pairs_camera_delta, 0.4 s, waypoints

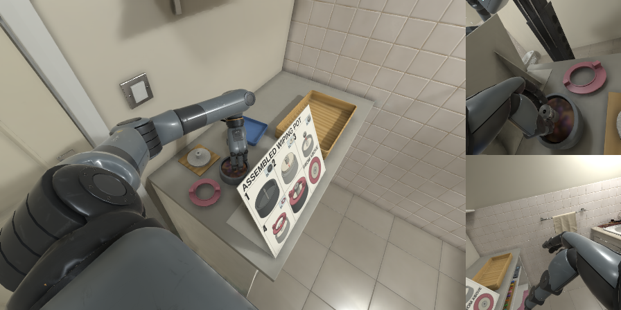R 499 141 296, -24 -18 95, 89 -44 14, 96, tips 17 -13 122, 29 106 123, 6 107 125, -18 107 121. L 6 22 791, 1 64 77, -22 -75 62, 37, tips 17 -20 124, 26 -74 124, 6 -73 124, -13 -40 67. Base. Head 38 49. Camera 695, 0 -65 -76

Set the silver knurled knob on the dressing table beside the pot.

R: position x=-1 y=+0 z=-1 | L: position x=+0 y=+2 z=+2 rotation rx=-0.1 ry=-0.2 rz=+0.1 grip=-9 thumb thumb_x=+0 thumb_y=-5 thumb_z=+0 index index_x=+0 index_y=+4 index_z=+0 middle middle_x=+0 middle_y=+5 middle_z=+0 ring ring_x=+0 ring_y=+0 ring_z=+0 | base forward=+0 left=+0 turn_left=+0.0
